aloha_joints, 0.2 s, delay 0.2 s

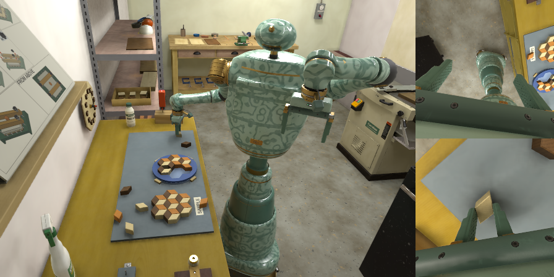R joints -48 2 65 111 77 -104 -125, -61 -529 46, 0 -1 -100, 98 18 0, 29. L joints 129 32 -110 80 161 -120 86, 481 200 502, 0 0 -100, 0 -100 0, 110. Torso joints 480. Base. Camera 1299 205 935, -80 -31 -52, -39 92 4
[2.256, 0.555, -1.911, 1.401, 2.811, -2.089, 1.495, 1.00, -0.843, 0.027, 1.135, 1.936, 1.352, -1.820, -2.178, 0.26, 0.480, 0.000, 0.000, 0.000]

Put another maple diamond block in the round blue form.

[2.252, 0.557, -1.911, 1.405, 2.806, -2.085, 1.494, 1.00, -0.888, 0.038, 1.158, 2.013, 1.432, -1.888, -2.080, 0.19, 0.481, 0.000, 0.000, 0.000]
